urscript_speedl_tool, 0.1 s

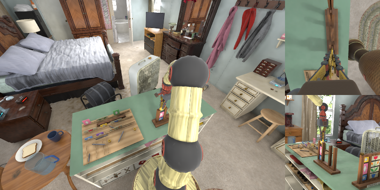R 175 713 603, -1 100 1, 40 1 -92, 3. Base. Camera 950, 0 69 72, 100 0 0

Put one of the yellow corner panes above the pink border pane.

speedl(in_tool([0.002, 0.001, 0.062, 0.00, 0.00, 0.00]), a=5)
rq_move(254)
set_base([0.000, 0.000, 0.00])
